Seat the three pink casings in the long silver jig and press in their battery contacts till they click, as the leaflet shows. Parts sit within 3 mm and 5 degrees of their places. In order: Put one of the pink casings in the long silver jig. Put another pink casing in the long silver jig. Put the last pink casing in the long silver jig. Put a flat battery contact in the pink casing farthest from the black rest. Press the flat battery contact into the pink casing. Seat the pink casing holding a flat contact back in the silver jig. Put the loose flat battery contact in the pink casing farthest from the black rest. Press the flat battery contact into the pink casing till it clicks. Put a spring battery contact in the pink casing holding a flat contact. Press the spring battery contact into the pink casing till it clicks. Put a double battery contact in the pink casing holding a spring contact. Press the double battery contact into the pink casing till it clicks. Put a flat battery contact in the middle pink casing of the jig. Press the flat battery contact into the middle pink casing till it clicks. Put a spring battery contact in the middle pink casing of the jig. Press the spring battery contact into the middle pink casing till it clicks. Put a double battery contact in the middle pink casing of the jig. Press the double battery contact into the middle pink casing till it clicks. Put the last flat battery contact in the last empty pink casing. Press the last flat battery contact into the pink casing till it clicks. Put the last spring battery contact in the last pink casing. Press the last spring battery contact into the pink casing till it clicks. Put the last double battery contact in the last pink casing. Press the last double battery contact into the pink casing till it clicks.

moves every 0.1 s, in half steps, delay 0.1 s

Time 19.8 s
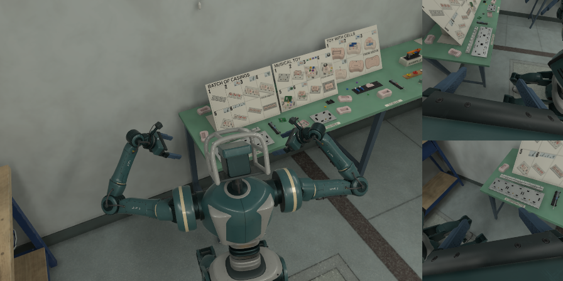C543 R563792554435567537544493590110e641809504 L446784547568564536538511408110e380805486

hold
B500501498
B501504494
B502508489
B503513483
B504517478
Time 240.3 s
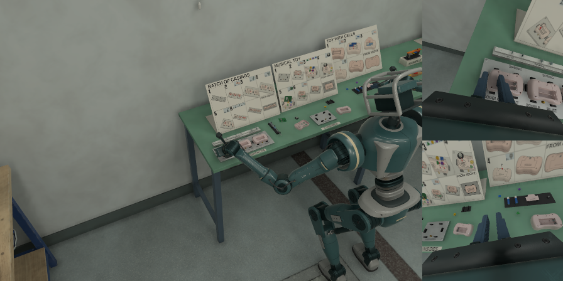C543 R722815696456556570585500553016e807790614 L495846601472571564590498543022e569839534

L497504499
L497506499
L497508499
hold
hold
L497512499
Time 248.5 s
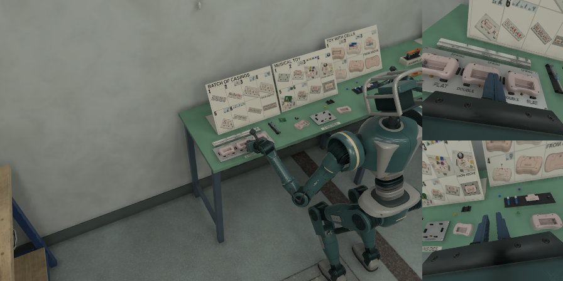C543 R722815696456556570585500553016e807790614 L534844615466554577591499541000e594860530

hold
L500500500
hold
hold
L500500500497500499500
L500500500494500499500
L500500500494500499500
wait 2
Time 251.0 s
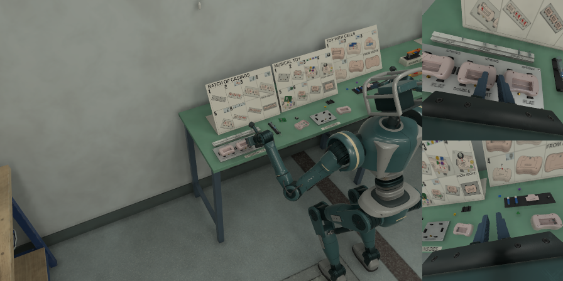C543 R722815696456556570585500553016e807790614 L535845617469571563591503541022e584854535

L500500500
hold
hold
L503500501504500491500
L504498502507500484500
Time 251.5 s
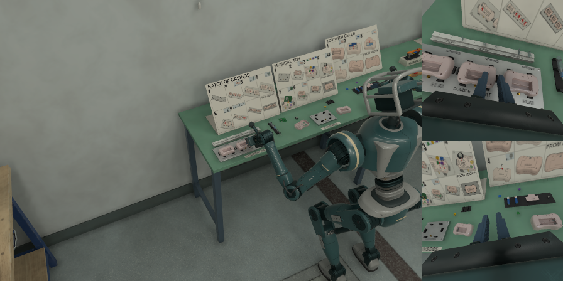C543 R722815696456556570585500553016e807790614 L536845617471571564591500541022e584854536

L503500501505500490500
L503504501502500496500
L503506501
L503508501
hold
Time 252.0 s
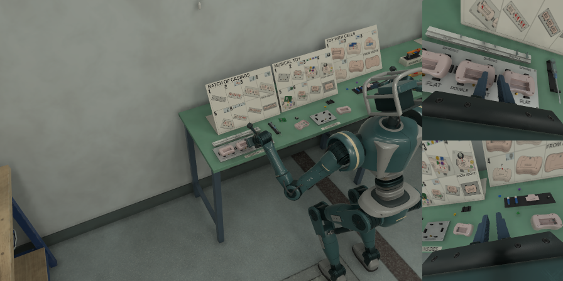C543 R722815696456556570585500553016e807790614 L536845618474571566591495541023e585855536

hold
L504510502
L505514504
L507520503
L507524503
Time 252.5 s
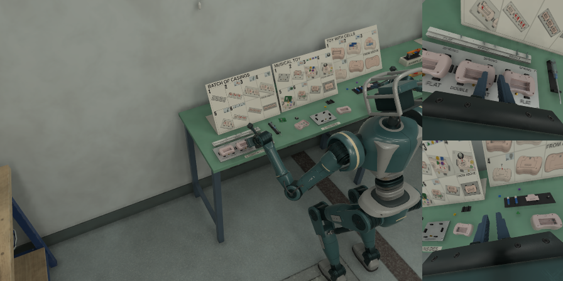C543 R722815696456556570585500553016e807790614 L536845618473570566591496542023e585855536

L508528505
L508532505
L508536505
L510536505
hold
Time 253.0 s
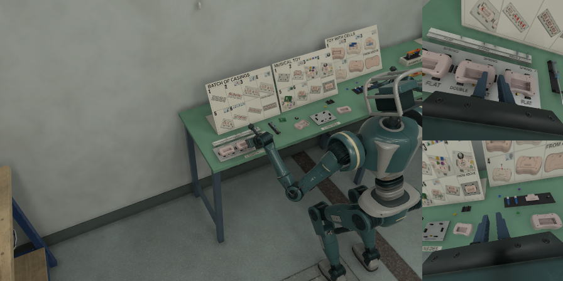C543 R722815696456556570585500553016e807790614 L536846618471568567591497542023e586856535

hold
L504514502491502494500
L498492501491502496500
L497470502494502499500
L491454508501500502500e477480524
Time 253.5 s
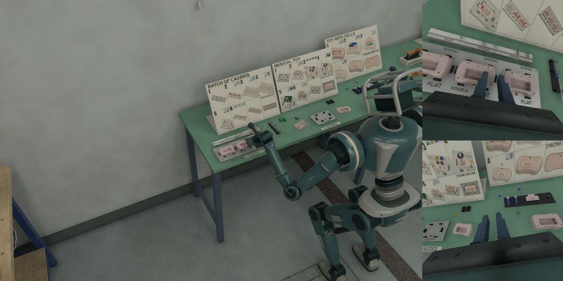C543 R722816696456556570585500553016e807790614 L536843618472571565591499541022e583853536

L470470531507500503500e484486531
L447494554513502506500e489490535
L434504565517502508500e493490538
L437506565518500510500
L451516550514500508500
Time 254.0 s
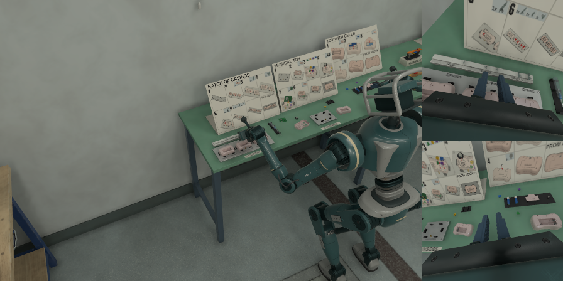C543 R722815696456556570585500553016e807789614 L522840632469561572591499540022e580850546

L468526532509500506500
L483526515
L496522505
L500514500
hold
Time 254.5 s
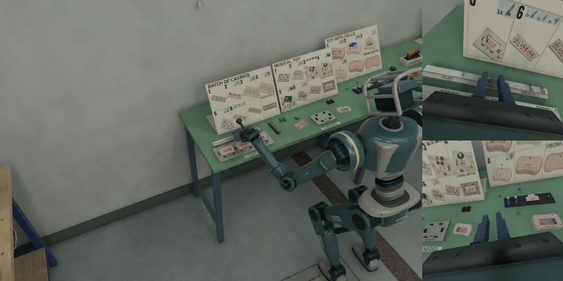C543 R722815696456556570585500553016e807789614 L518846636467558575592500540022e581851548

hold
hold
L500500500502500499478
hold
L500500500500500500500
hold
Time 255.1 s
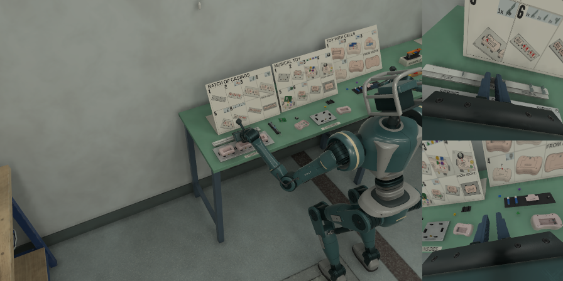C543 R722815696456556570585500553016e807789614 L518846636467557575592499540007e581851547

L500500500
hold
L500490500
L501470497
L514462482e498498497
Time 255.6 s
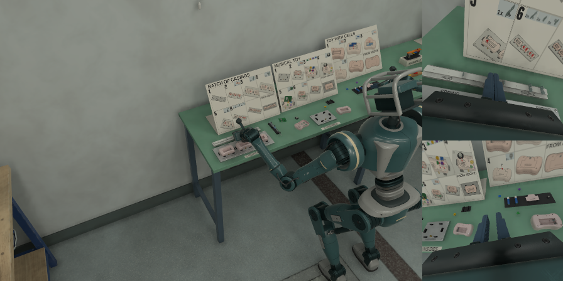C543 R722815696456556570585500553016e807789614 L518843636467557575591500540000e580850548

L538474455500498500500e514516473
L552490437e528528450
L555498430500498500500e533530444
L547504443500498500500
L531512462
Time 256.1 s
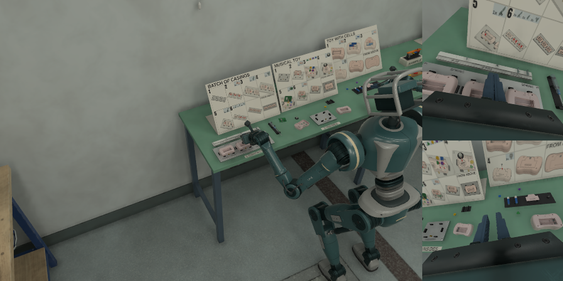C543 R722816696456556570585500553016e807790614 L529839621465557574591500542000e585855539

L516512481
hold
L502502499
hold
hold
L500504500500498500500
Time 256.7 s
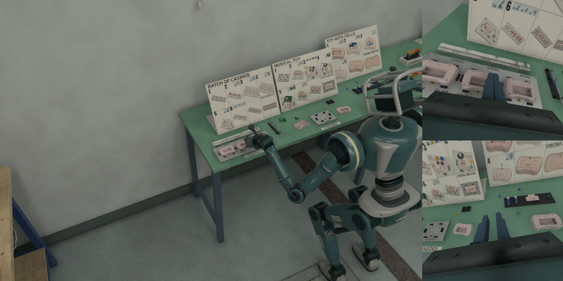C543 R722815696456556570585500553016e807790614 L532841618465557574591500542000e589857534

L499508498
L500508500
L500508500
L500508500
L500506500
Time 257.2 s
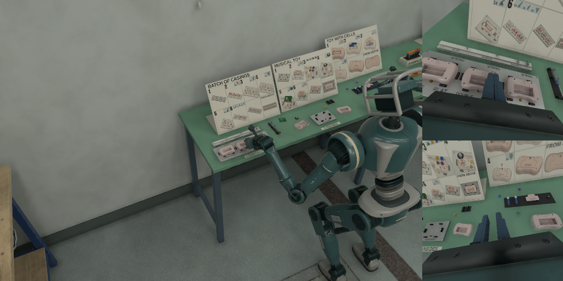C543 R722815696456556570585500553016e807790614 L532843618465557574590500543000e590858533

L501504502
hold
L501504502
L500506500
L500506500
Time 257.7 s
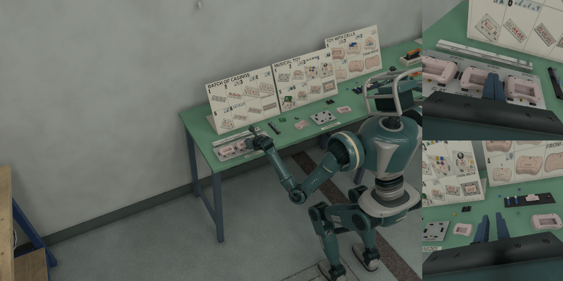C543 R722815696456556570585500553016e807790614 L533844618465557574590500543000e591858533

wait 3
L500500500
L500496500
L500494500
hold
L498498501
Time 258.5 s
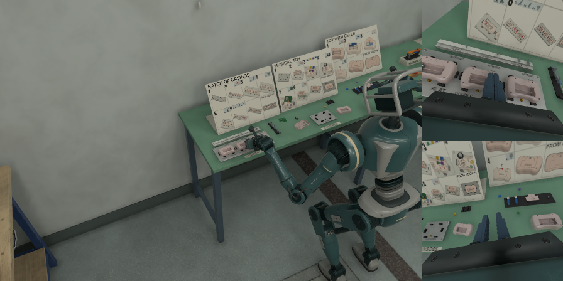C543 R722815696456556570585500553016e807790614 L533844618465557574590500543000e590858533

hold
hold
L500498500
hold
L500500500
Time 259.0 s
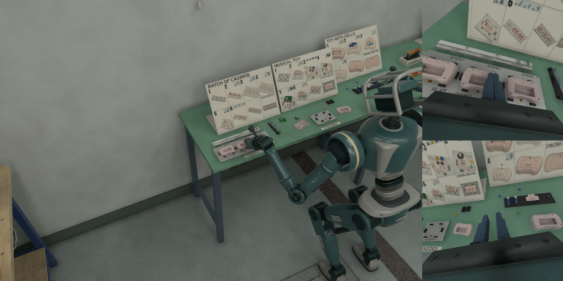C543 R722815696456556570585500553016e807790614 L532843618465557574590500543000e590858533

L500502500
L500504500
L500506500
hold
hold
hold
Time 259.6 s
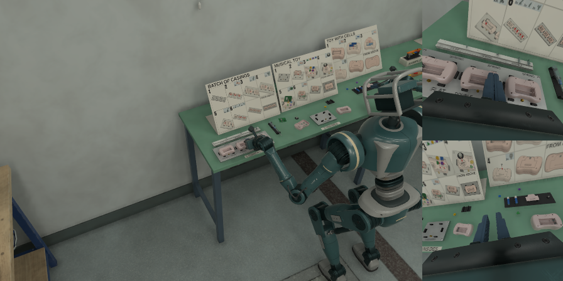C543 R722815696456556570585500553016e807790614 L532844618465557574590500543000e591858533

L500500500496498498500
hold
L500500500497500499500
hold
hold
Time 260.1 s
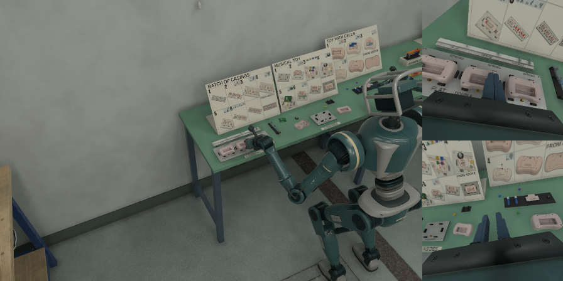C543 R722815696456556570585500553016e807790614 L532844618465559572590500544000e590858533

hold
L501500497
hold
L500500500
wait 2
L500500500503500501500
L500498500507500503500
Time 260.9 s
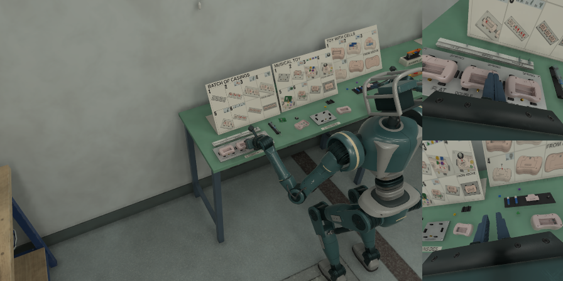C543 R722815696456556570585500553016e807790614 L532844618465559572590500544000e590858533

hold
hold
hold
L500502500500500500522
hold
